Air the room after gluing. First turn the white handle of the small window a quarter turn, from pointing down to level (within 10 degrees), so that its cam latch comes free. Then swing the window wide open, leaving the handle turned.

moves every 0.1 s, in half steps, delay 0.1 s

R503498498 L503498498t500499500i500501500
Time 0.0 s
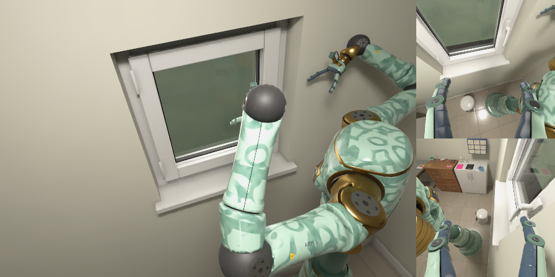C536 R586591448426559468458495590083t500451596i500549597e664601436 L518573373501567574600502497083t500550596i500451597e505593303

L502502499502500496500t500490500i500512500
L500508503504500489500t500488500i500512500
L499518508507502482500t500489500i500511500
L501526514509502471500t500492500i500503500
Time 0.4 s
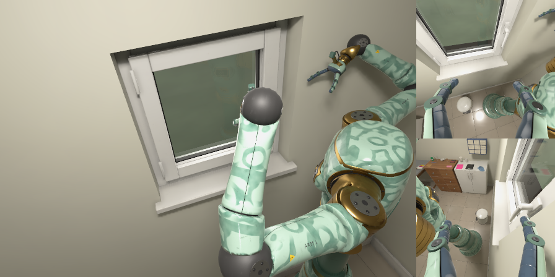C536 R586591448426559468458496590083t500451596i500549597e664601436 L518575374506565576600494497064t500538597i500463597e505595303

L500532520509500466500i500504500
L500532520510500463500t500501501i500507500
L503532520507500462500t500491500i500525497
L504532522504498462500t500499499i500501499
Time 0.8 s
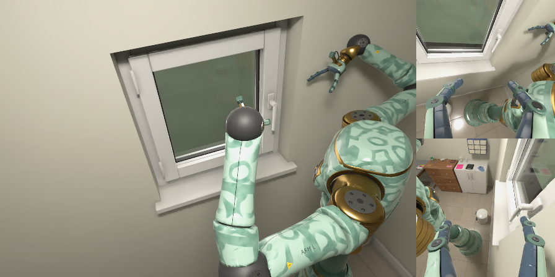C536 R586591448426559468458496590083t500451596i500549597e664601436 L518582379522556580595468496049t500533598i500473597e504603301

L504532522501498462500t500494499i500505499
L505530524500498463500t500504499i500489500
L507530522499498461500t500503500
L507530522497496462500
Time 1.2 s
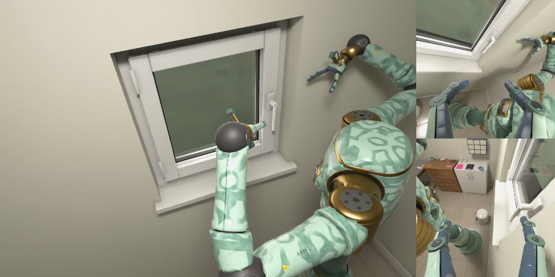C536 R586591448426559468458496590083t500451596i500549597e664601436 L519588384534549580584446497048t500531596i500472597e504607301

L509530523497496462500i500497500
L511530524495496464500
L511530524494494462500
L511530524493494463500
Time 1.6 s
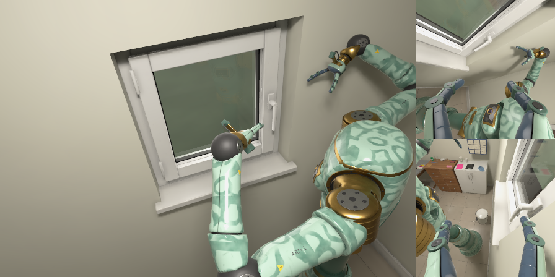C536 R586591448426559468458496590083t500451596i500549597e664601436 L520594389544540580566424502055t500533597i500468597e503612303

L512530523493494463500e499512506
L512528523493494463500
L512528523493492463500
L513530525491492464500
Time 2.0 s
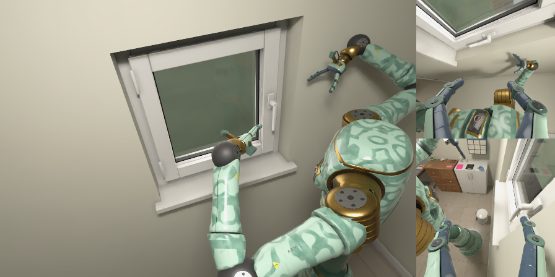C536 R586591448426559468458496590083t500451596i500549597e664600436 L523601395551531580542410509055t500533597i500468597e502616304

L515530527491492464500
L515528527491492464500
L515528527491492464500
L517528527491492464500
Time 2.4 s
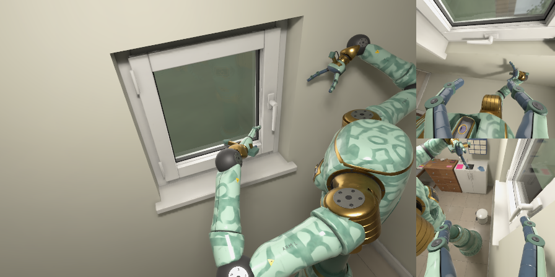C536 R586591449426559468458496590083t500451596i500549597e664601436 L526608402553522582512402518055t500533597i500468597e502621308

L517530527491492464500
L517530527489492466500
L517528527489490466500
L519528526491490464500
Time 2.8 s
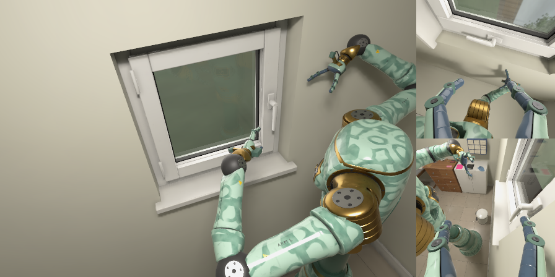C536 R586591449426559468458496590083t500451596i500549597e664601436 L529613408553515583488404525055t500533597i500468597e501624311

L520528527491488464500
L520528527492488466500
L520528527494490465500
L521530529493490463500
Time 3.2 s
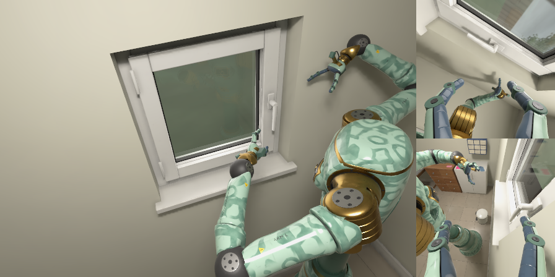C536 R586591449426559468458496590083t500450596i500549597e664601436 L533620415548506587458414529055t500533597i500468597e500627316

L521530529494488465500
L523528528494488465500
L524528529494488465500
L524528529497486465500
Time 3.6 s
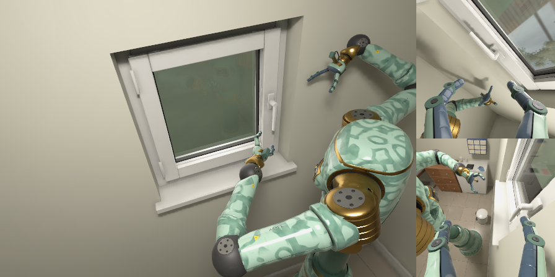C536 R586591449426559468458496590083t500451596i500549597e664601436 L537627422541498591435430528055t500533597i500468597e498625323

L524530529497486465500e498512548
L525530531498486464500e504536546
L525528531498486464500e510542547
L525528531499486466500e516546548
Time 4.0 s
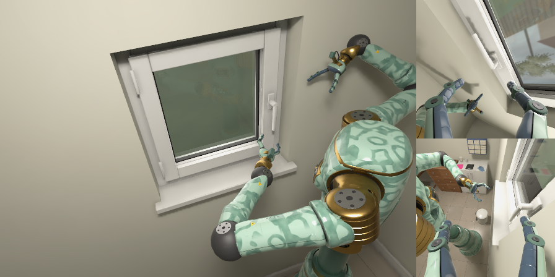C536 R586591449426559468458496590083t500450596i500549597e664601436 L542633429530490595416450521055t500533597i500468597e499630334

L525528531502486466500e523556545
L528528531504486465500e530562545
L528528531504484465500
L528530531504484465500
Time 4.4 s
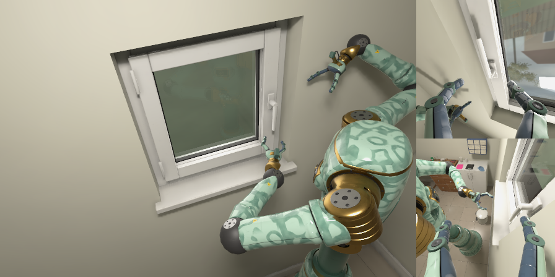C536 R586591449426559468458496590083t500450596i500549597e664601436 L547639436518484597405470512055t500533597i500468597e503639341

L528530531507484465500
L528528531509484468500
L525522527507488475500
L516514515505492484500
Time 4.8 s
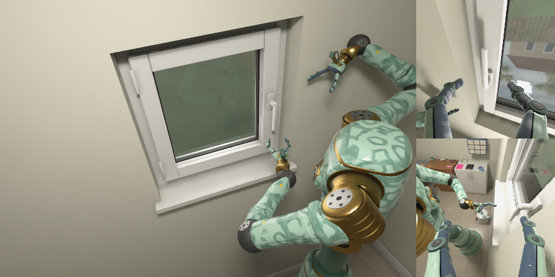C536 R586591449426559468458496590083t500450596i500549597e664601436 L553646444500476597400496499055t500533597i500468597e517656350

L509506506503496490500
hold
hold
hold
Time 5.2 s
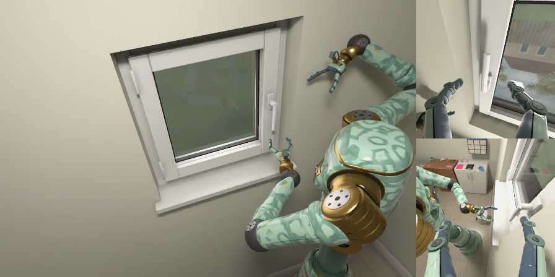C536 R586591449426559468457496590083t500450596i500549597e663601436 L554646446498475597400500498055t500533597i500468597e520658351

hold
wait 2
L502498493
hold
hold
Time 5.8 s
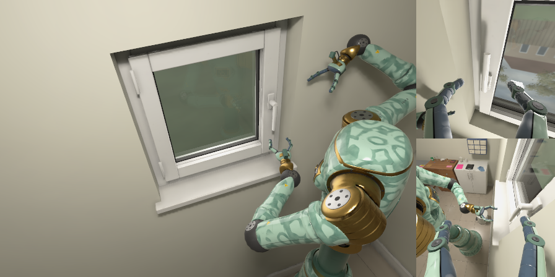C536 R586591449426559468458496590083t500450596i500549597e664601436 L554646445498475597400500498055t500533597i500468597e520658351

hold
L500494507t500494500i500505500
L499490523
L499484543500498500500i500505500
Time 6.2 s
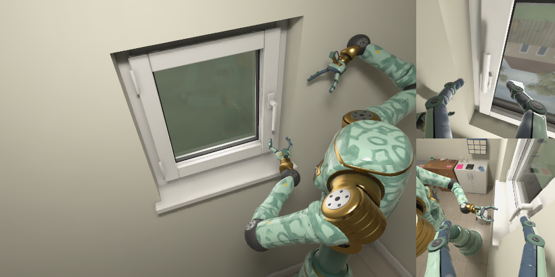C536 R586591449426559468458496590083t500450596i500549597e664601436 L554646448498475597400500498047t500529597i500471597e520658353

L500480557t500499500i500505500e512482553
L499480563i500505500e514478559
L498480564t500497500i500505500e518478554
L498482554t500496500i500503500e520480547
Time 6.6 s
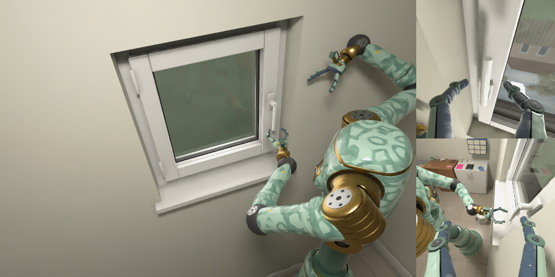C536 R586591449426559468458496590083t500450596i500549597e664601436 L554642460497475597400500497041t500528597i500475597e522655362

L499484543t500496500e519484539
L500488530t500493499i500511498e514488529
L500492517t500499500i500501500e510492520
Le506496511
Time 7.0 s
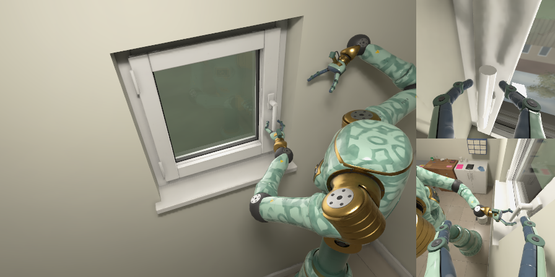C536 R586591449426559468458496590083t500450596i500549597e664601436 L553640469497475597400500497028t500521596i500482596e526651371

Lt500502500i500495501
L502498496
hold
Lt500494500i500506500
Lt500488500i500512500
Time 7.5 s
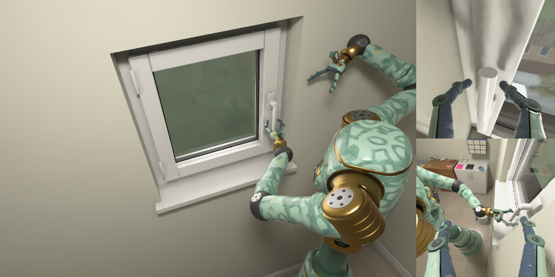C536 R586591449426559468458496590083t500450596i500549597e664601436 L553640470497475597400500497034t500523596i500478597e526651371

Lt500488500i500512500
Lt500496499i500506498
Lt500487494i500520490
Lt500494498i500508497
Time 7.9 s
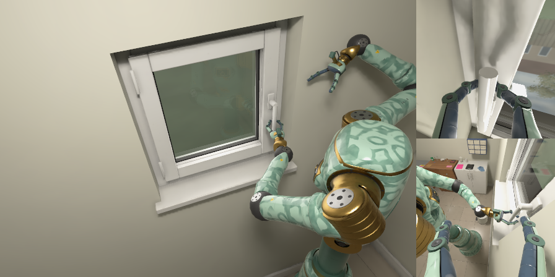C536 R586591449426559468458496590083t500450596i500549597e664601436 L553640470497475597400500497005t500509595i500493594e526651371

Lt500486494i500519490
Lt500503503i500494504
L499498496t500501501i500499502
L496498495499500506500t500503502i500494504
L490498493498500511500i500496502
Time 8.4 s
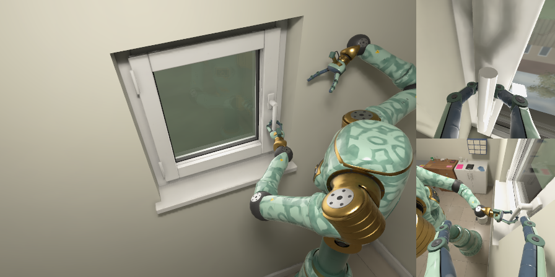C536 R586591449426559468458496590083t500451596i500549597e664601436 L553640470497475597400500497000t500507595i500496595e526650371

L473494490495500521500
L456490488491498529500
L450486487489498533500
L445484486489498536500i500512498
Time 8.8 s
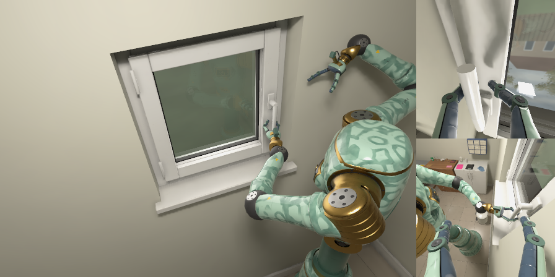C536 R587591449426559468458496590083t500451596i500549597e664601436 L549639469500479598401485497016t500508596i500481599e521647370

L444484484491496534500i500521497
L449482485491496534500i500527495
L456478488491498534500i500531494
L463476490489498536500i500534492
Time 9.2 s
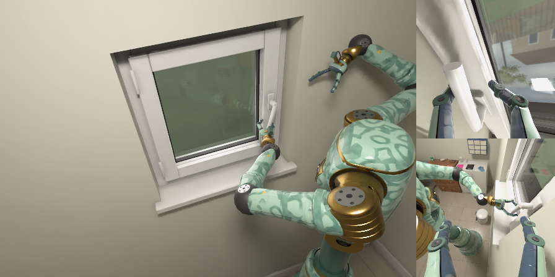C536 R587591448426559468457495590083t500450596i500549597e663601437 L542636467503487599408461498026t500508597i500472599e512636367

L466474491490498537500i500536490
L468472491492498536500i500537488
L470468493491498534500i500537486
L472466493491498534500i500535485e492418503
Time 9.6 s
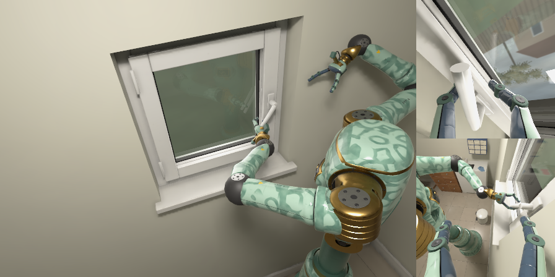C536 R587591448426559468458495590083t500450596i500549597e663601437 L537632465505496600424435501016t500509597i500482598e506619366

Re502498496 L475464493491498534500i500533485e499416506
R498500497 L479464495492498536500e505416506
L482462496492498536500e510420507
L483460497492498536500
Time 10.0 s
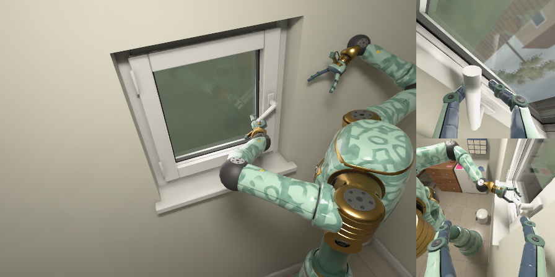C536 R586591448426559468458496590083t500450596i500549597e664600436 L533628464504504600443418506007t500508597i500491596e506603366

L486460498491498534500i500525487
L490458497492498536500
L493458498492498536500
L496458498492498536500i500524488
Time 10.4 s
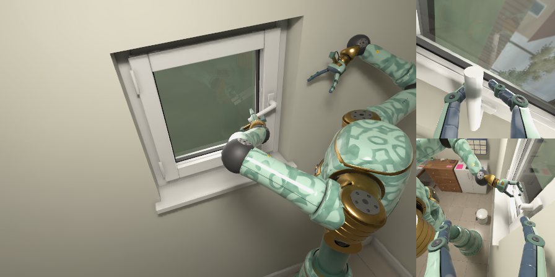C536 R586591449426559468458496590083t500450596i500549597e664600436 L531622464501512599466407512006t500508597i500492596e510589367

L499458498492500536500
L500460500492500533500i500524489
L502466499495498526500
L502472499497498517500
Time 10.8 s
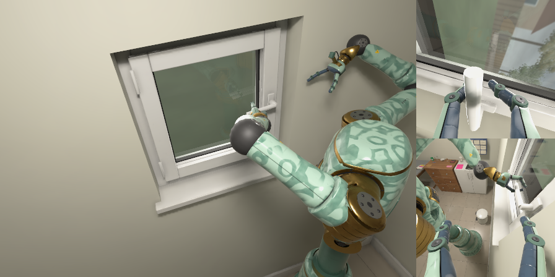C536 R586591449426559468458496590083t500450596i500549597e664600436 L531617464498518598487402517006t500508597i500492596e516579368

L502480499499500508500
L502486499i500525488
L502502496
L504516492
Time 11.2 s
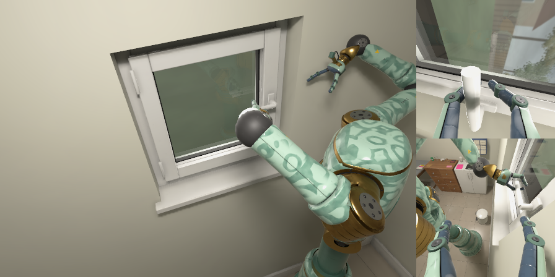C536 R586591449426559468458496590083t500450596i500549597e664600436 L531616464497519598494402519007t500508597i500491597e518576368

L502512493
Li500515491
L502498493i500510493
Li500507495
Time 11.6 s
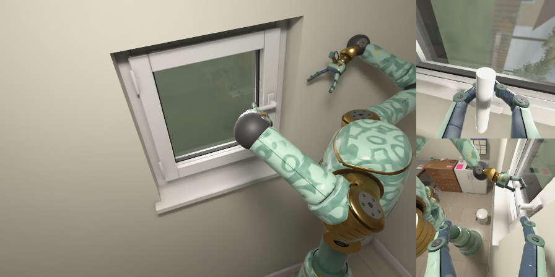C536 R586592449426559468458496590083t500450596i500549597e664600436 L531618464497519598494402519000t500511597i500503593e518577369

Lt500493499i500503499
R502498496 Li500496503
Lt500493499i500495503
L503500490t500496498i500500501
L504502482497504500500t500494497i500506498
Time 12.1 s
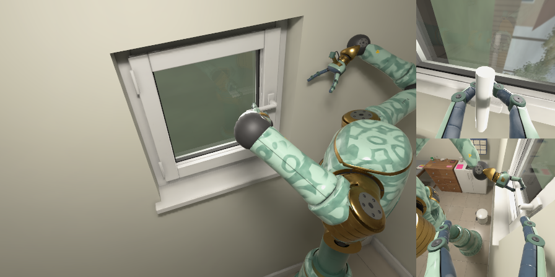C536 R586591449426559468458496590083t500450596i500549597e664600436 L531618463496519598494402519000t500506597i500498596e518577368

L506502468494508499500
L508502454492512499500t500490495i500513493
L510500433489514498500t500479486i500525479
L511500420486518498500t500471476i500532463
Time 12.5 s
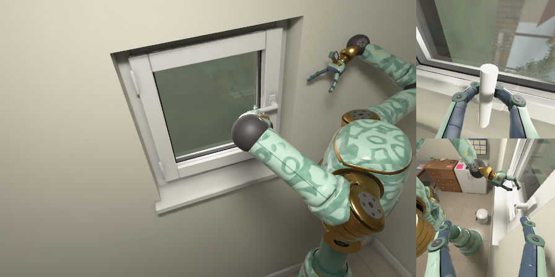C536 R586592449426559468458496590083t500450596i500549597e664600436 L532619458502523597495403523000t500507597i500500596e515576364

L508502410486520498500i500531464
L504502405487522500500i500530466
L500500403487522502500i500530467
L497500405487522502500
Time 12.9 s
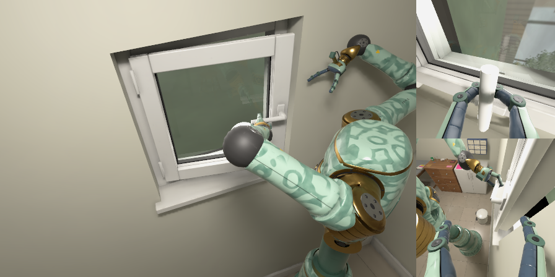C536 R586591448426559468458496590083t500450596i500549597e664600436 L534619440515532594498406533000t500506596i500502594e509574348

L493502406490520503500
L487502405491518504500
L484500405492518506500
L480500405492518506500
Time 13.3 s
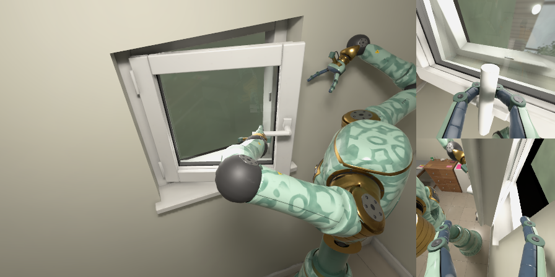C536 R586591449426559468458496590083t500450596i500549597e664600436 L532620418529541587506409541000t500506596i500502594e506578322

L474500407495516506500
L469500408495516506500
L466500411496516508500
L462500411498514507500
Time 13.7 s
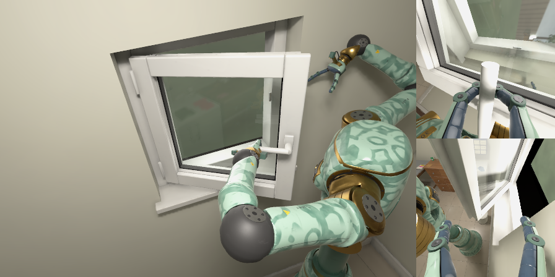C536 R586591449426559468458496590083t500450596i500549597e664600436 L527620402536545581514411543000t500506596i500502594e507585305

L457500415499512508500t500474480i500527472
L453500416500512510500t500480487i500521483
L448500419502512509500
L445500422503512508500t500477484i500524478
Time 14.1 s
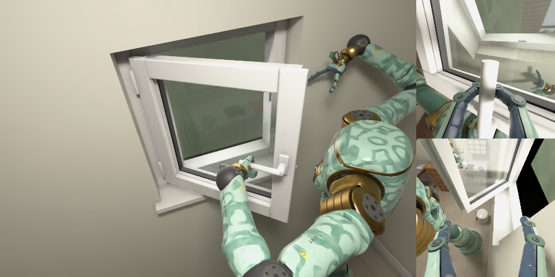C536 R586591449426559468458496590083t500450596i500549597e664600436 L518620384541549577524413542000t500506596i500502594e513596289

L441500427504510509500t500479487i500522483
L438500429504508509500t500477484i500524478
L433500433504508509500t500474481i500527474
L431500437507506510500t500473478i500529469
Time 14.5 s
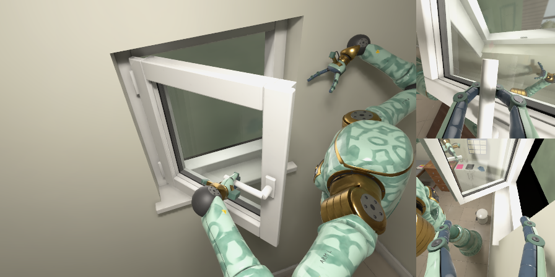C536 R586591449426559468458496590083t500450596i500549597e664600436 L503620367543549575534414537000t500506597i500502594e519603281

L427498442509504508500t500475481i500527474
L425498446509504508500t500473478i500528469
L427500452510504507500t500474480i500527472e486488515
L432500458510502507500t500480487i500521483
